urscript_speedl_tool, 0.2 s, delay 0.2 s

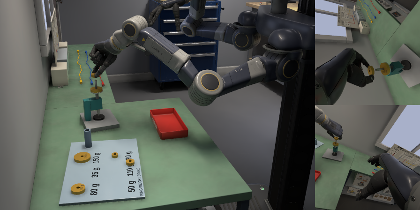R 31 270 1484, -19 95 -24, -98 -21 -6, 96, tips 15 -12 123, 21 106 124, 4 106 125, -13 107 122, -28 104 102. L -221 384 1202, -57 79 -22, 36 0 -93, 14, tips 15 -26 124, 15 -66 126, 7 -44 68, -10 -41 61, -21 -40 54. Base. Camera 583, 0 39 92, 100 0 0

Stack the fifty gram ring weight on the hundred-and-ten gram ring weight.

speedl(in_tool([0.000, 0.000, 0.000, 0.00, 0.00, 0.00]), a=5) # right
rq_move(0) # right
set_thumb([0.000, 0.000, 0.000]) # right
set_index([0.000, 0.000, 0.000]) # right
set_middle([0.000, 0.000, 0.000]) # right
set_ring([0.000, 0.000, 0.000]) # right
set_little([0.000, 0.000, 0.000]) # right
speedl(in_tool([0.027, 0.001, 0.035, -0.02, -0.01, 0.03]), a=5) # left
rq_move(254) # left
set_thumb([0.000, 0.000, 0.000]) # left
set_index([0.000, 0.000, 0.000]) # left
set_middle([0.000, 0.000, 0.000]) # left
set_ring([0.000, 0.000, 0.000]) # left
set_little([0.000, 0.000, 0.000]) # left
set_base([0.000, 0.000, 0.00])
